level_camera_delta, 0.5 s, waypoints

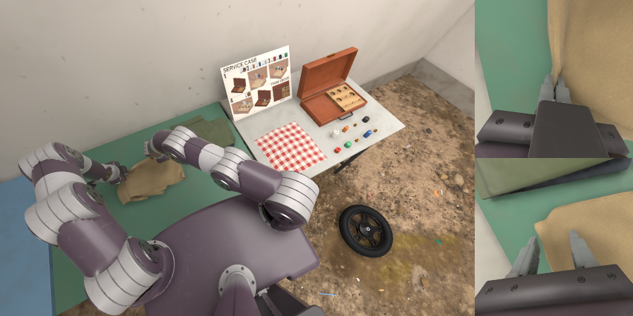R -374 839 459, -20 90 38, 42 43 -80, 50. L -555 848 357, -19 91 37, 42 41 -81, 7. Base. Camera 895, 0 89 46, 100 0 0

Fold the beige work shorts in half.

R506482500499500499500 L500499500499500500498 B500500500
